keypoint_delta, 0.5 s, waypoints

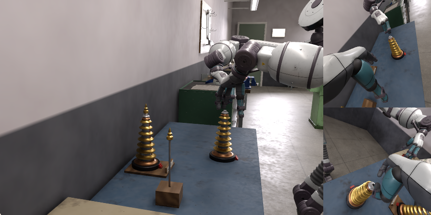R 336 303 1528, 1 100 -3, 25 -3 -97, 12, tips 24 35 133, 26 81 136, 9 54 93. L 282 259 1189, -1 100 3, 36 3 -93, 119, tips 22 13 152, 33 -128 154, 9 -128 155. Base. Camera 603, 0 21 98, 100 -1 0

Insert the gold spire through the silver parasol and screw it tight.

R514481534504501506494500495t500500500i500500500m500500500 L468479485498499529503501470t500483501i500514501m500516500 B500500500
